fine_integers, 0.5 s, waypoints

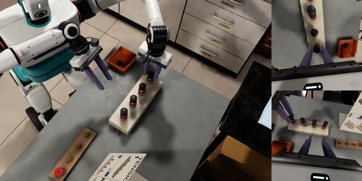R 439 66 156, 54 18 -82, 32 -95 0, 46. L 504 267 108, 0 0 -100, -94 -34 0, 38. Base. Camera 957 -275 1135, -36 36 -86, 63 77 6
43921,6568,15649,-28689,-4675,-9039,4561,50370,26732,10755,25691,-18063,28,3836,0,0,0

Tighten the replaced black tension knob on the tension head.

43936,6560,15657,-28686,-4675,-9042,4561,50386,26706,10743,28804,-12567,39,2236,-13,-1,1
